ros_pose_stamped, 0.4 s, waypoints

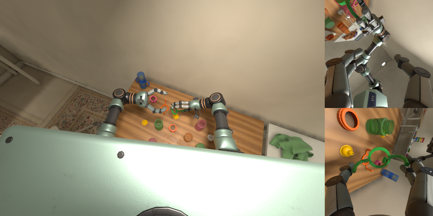R 457 -55 150, 0 80 -60, -16 59 79, 111, tips 0 -66 146, 12 67 146, -12 58 148. L 424 39 285, 0 -100 0, 74 0 67, 71, tips 0 45 146, 12 -44 147, -12 -44 147. Base. Camera 114 8 874, 42 5 -91, 12 -99 0
right_pose: {position: {x: 0.4573, y: -0.0550, z: 0.1501}, orientation: {x: -0.071, y: 0.891, z: 0.447, w: 0.033}}
right_gripper: {position: 0.1112}
right_thumb: {thumb_x: 0.0000, thumb_y: -0.0657, thumb_z: 0.1463}
right_index: {index_x: 0.0115, index_y: 0.0671, index_z: 0.1462}
right_middle: {middle_x: -0.0115, middle_y: 0.0580, middle_z: 0.1475}
left_pose: {position: {x: 0.4237, y: 0.0390, z: 0.2853}, orientation: {x: 0.647, y: 0.286, z: -0.284, w: 0.648}}
left_gripper: {position: 0.0715}
left_thumb: {thumb_x: 0.0000, thumb_y: 0.0448, thumb_z: 0.1459}
left_index: {index_x: 0.0115, index_y: -0.0437, index_z: 0.1469}
left_middle: {middle_x: -0.0115, middle_y: -0.0437, middle_z: 0.1469}
base: {forward: 0.0000, left: 0.0000, turn_left: 0.000}

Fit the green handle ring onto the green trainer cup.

right_pose: {position: {x: 0.4358, y: -0.0322, z: 0.2537}, orientation: {x: -0.198, y: 0.732, z: 0.629, w: 0.173}}
right_gripper: {position: 0.0964}
right_thumb: {thumb_x: 0.0000, thumb_y: -0.0611, thumb_z: 0.1473}
right_index: {index_x: 0.0115, index_y: 0.0602, index_z: 0.1478}
right_middle: {middle_x: -0.0115, middle_y: 0.0577, middle_z: 0.1476}
left_pose: {position: {x: 0.4235, y: 0.0391, z: 0.2853}, orientation: {x: 0.647, y: 0.287, z: -0.284, w: 0.647}}
left_gripper: {position: 0.0723}
left_thumb: {thumb_x: 0.0000, thumb_y: 0.0452, thumb_z: 0.1461}
left_index: {index_x: 0.0115, index_y: -0.0441, index_z: 0.1469}
left_middle: {middle_x: -0.0115, middle_y: -0.0441, middle_z: 0.1469}
